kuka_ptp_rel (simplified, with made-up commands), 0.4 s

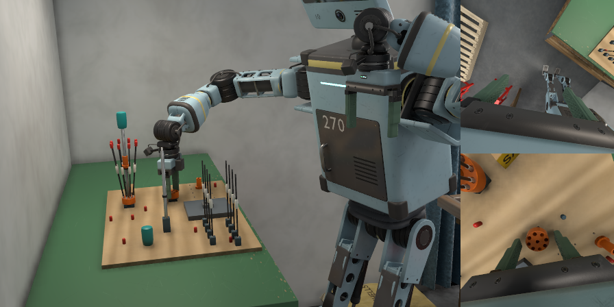R joints 95 67 -106 90 -92 69 -112, 444 -459 45, -1 0 -100, -70 -71 0, 66. L joints 130 69 -86 120 116 -111 56, 322 333 378, 0 0 -100, 0 -100 0, 110. Torso joints 506. Base. Camera 1141 1167 625, -48 -84 -25, -86 50 -4

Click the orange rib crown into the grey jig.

R: PTP_REL {A1 -0.23, A2 -0.09, A3 -0.06, A4 -0.14, A5 -0.05, A6 -0.26, A7 -0.02}
R: GRIP(31.0)
